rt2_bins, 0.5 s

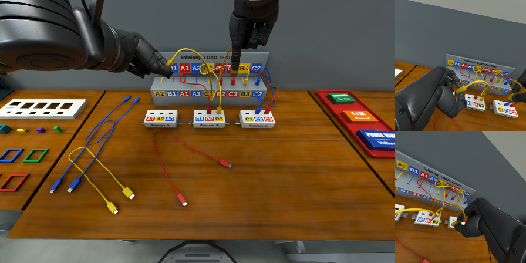R 538 -89 270, 0 0 -100, 94 -35 0, 0, tips 15 38 125, 16 57 126, 7 45 63, -10 42 56, -22 42 51. L 524 64 257, 30 -64 -71, -91 -42 0, 2, tips 19 -34 106, 20 -58 108, 7 -45 63, -10 -43 56, -22 -42 51. Base. Head 0 36. Camera 200 0 423, 64 0 -76, 0 -100 0

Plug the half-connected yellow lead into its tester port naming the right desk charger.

0 151 97 98 132 123 148 255 128 128 128 128 128 128 128 128 128 128 128 128 128 128 128 130 114 115 128 128 118 255 128 128 128 128 128 128 128 128 128 128 128 128 128 128 128 128 128 128 128 128
